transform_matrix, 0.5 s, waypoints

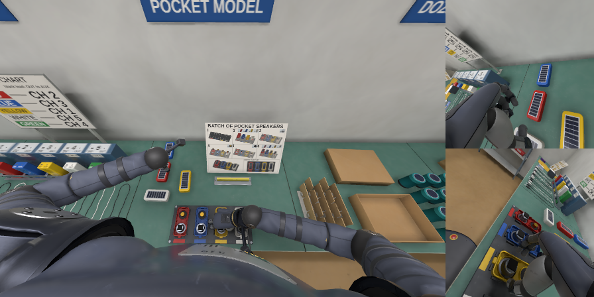R 221 38 63, 0 0 -100, -9 100 0, 52, tips 15 13 124, 23 80 126, 7 80 125, -10 40 66, -22 39 59. L 397 348 203, 0 0 -100, -56 -83 0, 23, tips 16 -20 107, 17 -73 108, 7 -44 74, -10 -40 66, -21 -39 59. Base. Camera 122 15 802, 57 11 -81, 20 -98 0
right matrix: -0.996 -0.092 -0.002 0.221 -0.092 0.996 -0.005 0.038 0.003 -0.005 -1.000 0.063; gripper: 0.052; thumb: 0.015 0.013 0.124; index: 0.023 0.080 0.126; middle: 0.007 0.080 0.125; ring: -0.010 0.040 0.066; little: -0.022 0.039 0.059
left matrix: 0.830 -0.558 -0.003 0.397 -0.558 -0.830 -0.002 0.348 -0.001 0.003 -1.000 0.203; gripper: 0.023; thumb: 0.016 -0.020 0.107; index: 0.017 -0.073 0.108; middle: 0.007 -0.044 0.074; ring: -0.010 -0.040 0.066; little: -0.021 -0.039 0.059
base: 0.000 0.000 0.000

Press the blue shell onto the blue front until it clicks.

right matrix: -0.995 -0.097 -0.001 0.220 -0.097 0.995 -0.003 0.040 0.001 -0.003 -1.000 0.060; gripper: 0.047; thumb: 0.015 0.017 0.124; index: 0.023 0.076 0.126; middle: 0.007 0.076 0.125; ring: -0.010 0.041 0.066; little: -0.021 0.038 0.059
left matrix: 0.838 -0.545 -0.002 0.400 -0.545 -0.838 0.001 0.349 -0.002 0.000 -1.000 0.205; gripper: 0.024; thumb: 0.017 -0.019 0.107; index: 0.016 -0.073 0.108
